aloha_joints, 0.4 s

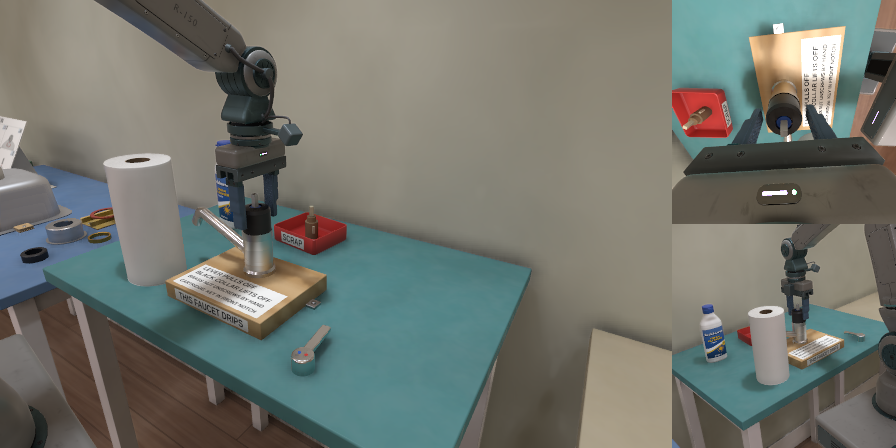R joints -2 12 2 110 0 58 86, 490 29 135, 0 0 -100, -99 -15 0, 63. Torso joints 434. Camera 100 -495 385, 69 61 -38, 67 -75 1
[-0.035, 0.202, 0.035, 1.919, -0.004, 1.021, 1.496, 0.57, 0.434]

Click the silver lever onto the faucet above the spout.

[-0.036, 0.162, 0.034, 1.851, -0.002, 1.128, 1.495, 0.57, 0.434]
